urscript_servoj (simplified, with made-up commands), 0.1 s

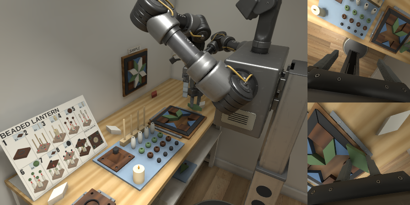R joints 91 46 -118 126 -67 -15 17, 391 -302 85, 0 0 -100, -50 -87 0, 41. L joints 126 8 -88 138 -66 29 -124, 299 59 353, 0 0 -100, 18 -98 0, 110. Torso joints 786. Base. Camera -61 939 779, 47 -75 -47, -84 -54 3
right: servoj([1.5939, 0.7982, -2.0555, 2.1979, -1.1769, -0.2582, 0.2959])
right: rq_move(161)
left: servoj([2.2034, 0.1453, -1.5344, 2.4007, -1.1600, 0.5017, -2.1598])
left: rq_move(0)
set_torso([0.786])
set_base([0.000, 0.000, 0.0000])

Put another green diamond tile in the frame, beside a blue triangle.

right: servoj([1.5809, 0.6119, -2.0452, 2.2045, -1.1821, -0.2680, 0.1842])
right: rq_move(183)
left: servoj([2.2007, 0.1440, -1.5355, 2.4037, -1.1591, 0.4966, -2.1566])
set_torso([0.788])
set_base([0.000, 0.000, -0.0004])
